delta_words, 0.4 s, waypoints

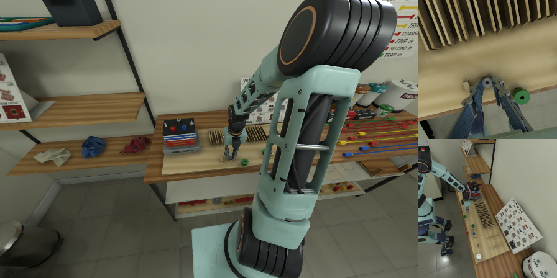R 115 598 443, 0 100 0, 99 -1 12, 23. Base. Camera 638, 0 73 69, 100 0 0

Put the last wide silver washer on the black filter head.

R left 98 up 113 away 31 close 23 B500500500
